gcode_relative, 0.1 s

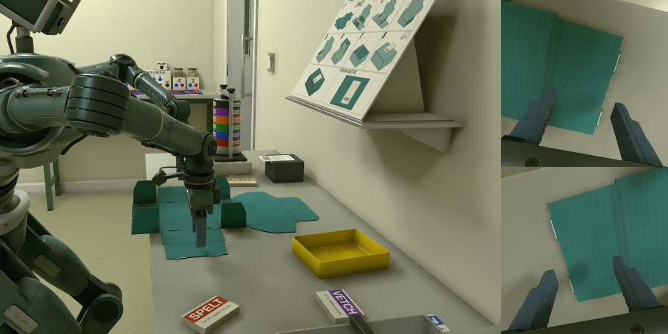R 406 -248 47, 1 9 -100, 0 100 9, 60. L 406 242 49, 1 -10 -100, 1 100 -10, 60. Base. Camera 289 -1225 464, 22 94 -26, 97 -23 2

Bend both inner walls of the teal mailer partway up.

T1 G91 G1 X-0.7 Y-0.9 Z-9.0 A-0.2 B0.1 C0.1 S59.6
T2 G91 G1 X-0.4 Y0.5 Z-9.3
